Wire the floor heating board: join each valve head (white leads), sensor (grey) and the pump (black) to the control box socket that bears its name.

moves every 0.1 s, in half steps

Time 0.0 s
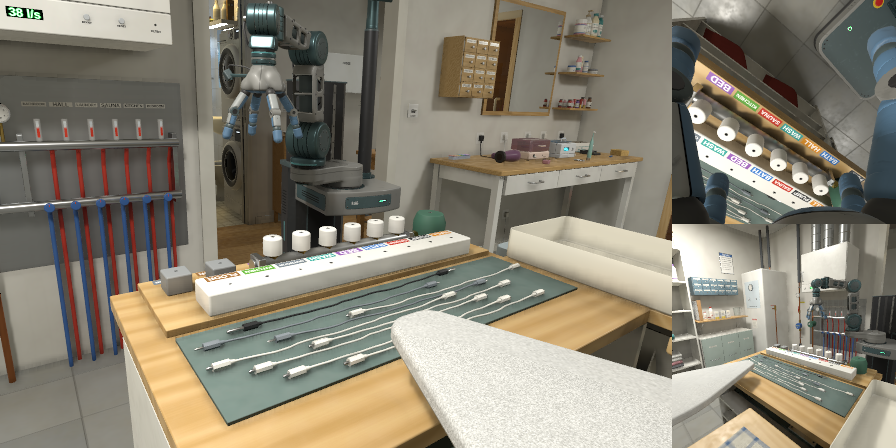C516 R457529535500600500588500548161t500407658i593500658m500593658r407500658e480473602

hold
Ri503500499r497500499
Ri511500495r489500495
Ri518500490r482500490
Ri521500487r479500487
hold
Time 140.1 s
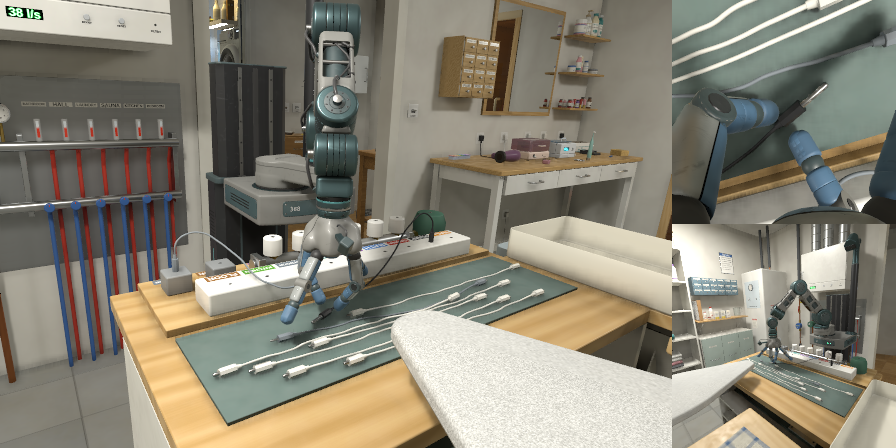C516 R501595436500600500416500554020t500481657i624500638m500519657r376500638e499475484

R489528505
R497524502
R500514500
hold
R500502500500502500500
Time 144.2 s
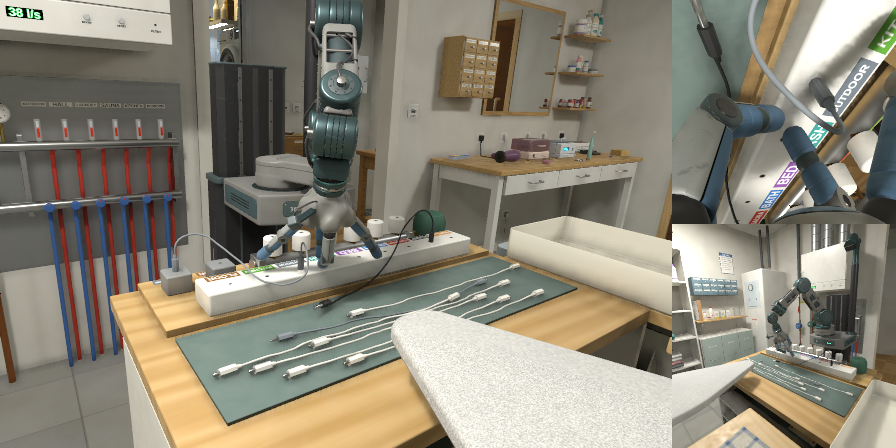C516 R497583459494594534484465592006t500487656i618500643m500512656r386500646e501472489

R498518504t500503501m500498502r490500492
R499512503t500505500i502500498m500497501
R501508504498498508500t500500499m500495500
Rt500501499m500499499
R498498501502502496500t500502498i497500503m500496497r503500503
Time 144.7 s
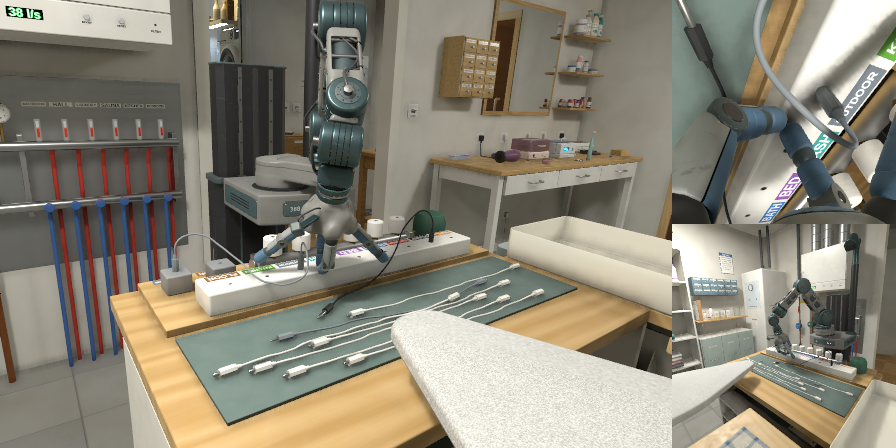C516 R497586459490594532484466593000t500489657i624500638m500508657r376500638e503473489

R496496498502502492500t500503499i494500505r505500504
R496498498i494500506r505500505
R501500502i495500504r505500504
Ri496500503r506500505
Rt500501500m500501500r504500503
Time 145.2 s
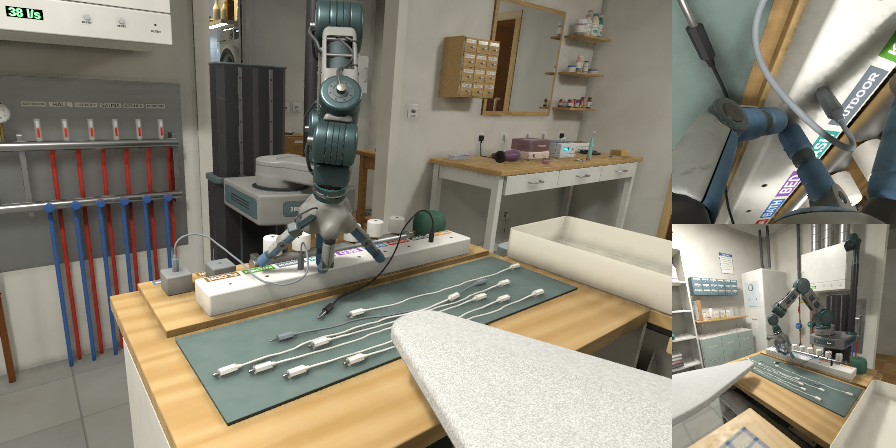C516 R497585459494594533483466593000t500491657i616500645m500507656r383500644e501473488

Rt500488502i502500498m500513502r499500499
Rt500472502i507500494m500529502r493500494
Rt500469501i508500493m500534501r492500493
Rt500478499i506500495
Rr497500497
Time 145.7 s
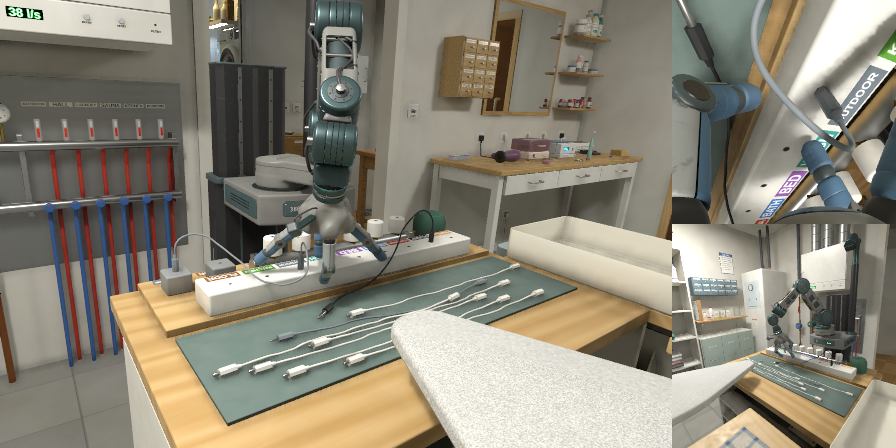C516 R497585459494594533483466593061t500459658i623500639m500539658r377500639e501473488

Rt500496499
Rm500502500
hold
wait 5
R500486500
R500454500
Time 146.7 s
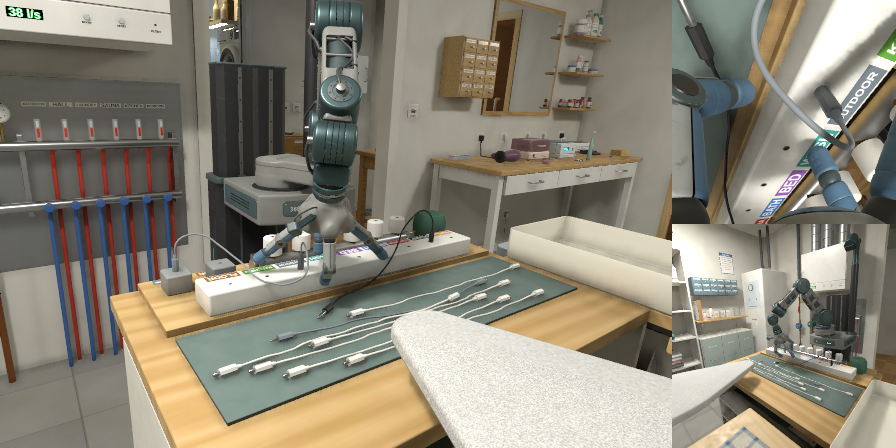C516 R497584459494594533483466593070t500456657i624500638m500544658r376500638e501472489

R502428499493498497500
R504420495479494494500
R504426492468490492500
R507444486463484491500
R513464472465472490500
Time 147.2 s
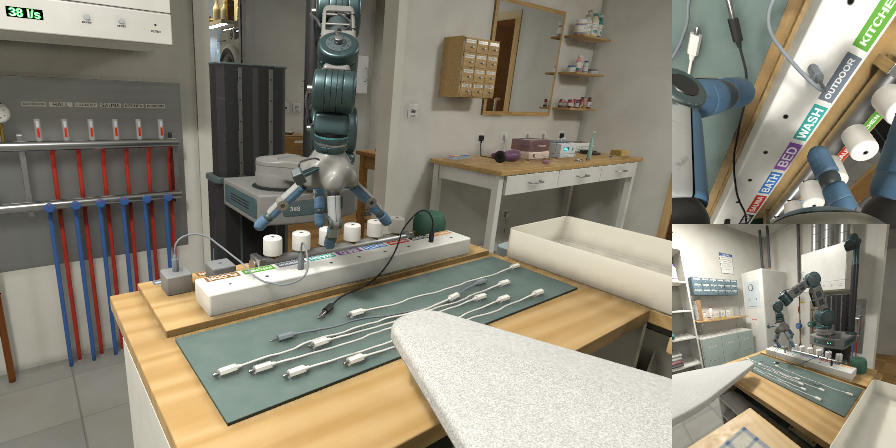C516 R498566457497599512475487596070t500456657i624500638m500544658r376500638e501463509

R520480453476456492500
R526498437488446496500
R528528434496442498500
R525556443499450498500
R517580460499466498500
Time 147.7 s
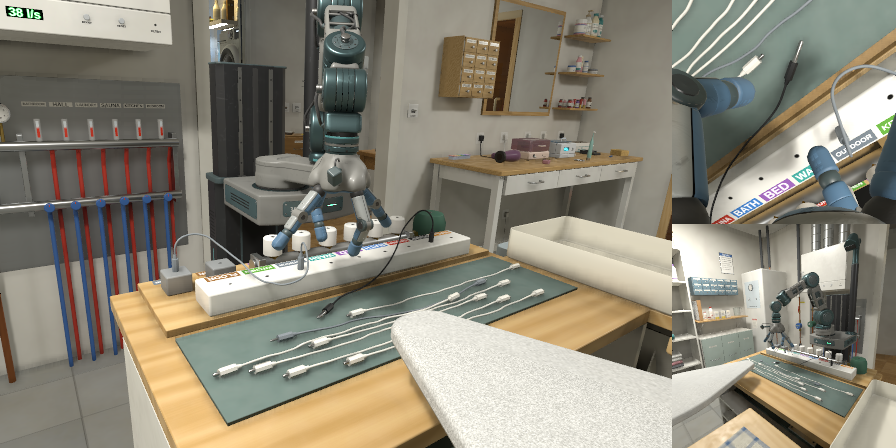C516 R504570442500600501435499576070t500456657i624500638m500544658r376500638e501465502

R507592478496480498500
R503588493490492492500
R498574501488498489500
R498558504
R498546501
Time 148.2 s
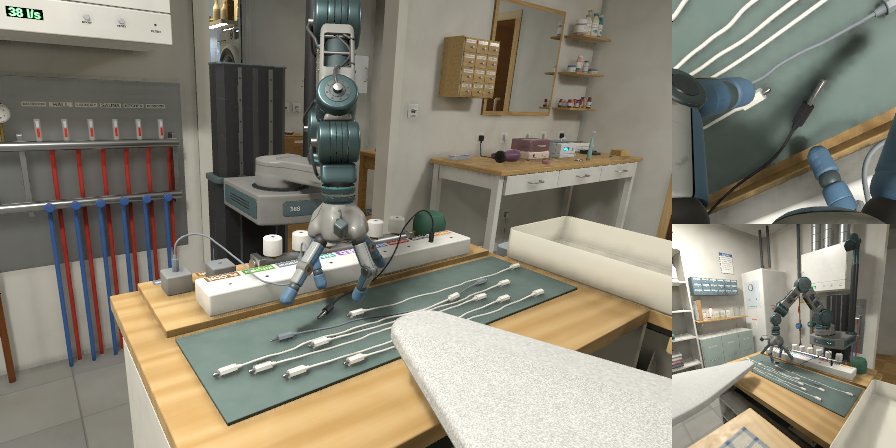C516 R505590439505600495428507569070t500456657i624500638m500544658r376500638e500471490

R500538500
R502528499
R504518495
R511510491
R514506488
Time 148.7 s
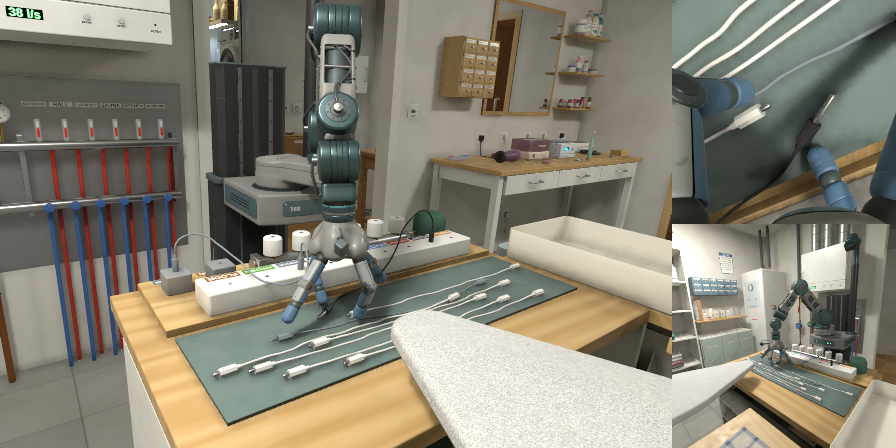C516 R506597438505600495428507569070t500456657i624500638m500544658r376500638e501475485

R514504486
R516502485
R516500485
R516500487
R514500486
